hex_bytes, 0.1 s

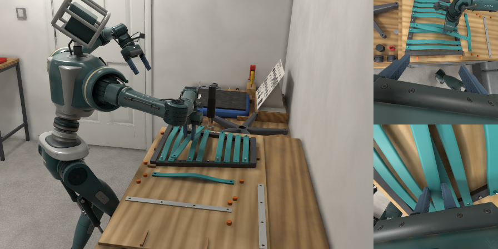R 32 748 1655, 0 100 -1, 93 -1 -36, 25. L -196 481 1819, 53 80 -28, -39 -7 -92, 110. Base. Camera 1641, 1 38 92, 100 -3 0

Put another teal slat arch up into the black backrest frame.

8A67AA814807819731FED800800800800800800000800800800
